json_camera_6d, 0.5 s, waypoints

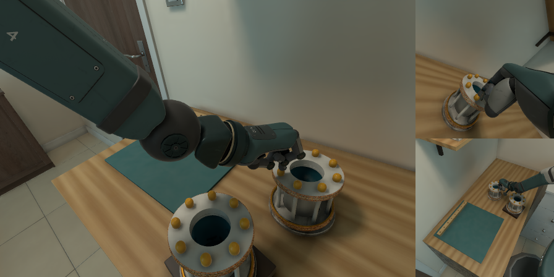R 139 52 392, 45 62 64, 85 -51 -10, 0, tips 21 44 80, 17 47 124, 6 44 74. Base. Camera 425, -13 -81 -57
{"arm": {"position": [0.139, 0.052, 0.392], "rotation": [-0.267, -0.595, 0.758, 0.855, -0.510, -0.099], "gripper": 0.000, "thumb": [0.021, 0.044, 0.080], "index": [0.017, 0.047, 0.124], "middle": [0.006, 0.044, 0.074]}, "base": [0.000, 0.000, 0.000]}

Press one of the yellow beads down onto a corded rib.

{"arm": {"position": [0.139, 0.043, 0.385], "rotation": [-0.265, -0.594, 0.759, 0.857, -0.506, -0.097], "gripper": 0.000, "thumb": [0.022, 0.044, 0.080], "index": [0.017, 0.048, 0.124], "middle": [0.006, 0.044, 0.074]}, "base": [0.000, 0.000, 0.000]}
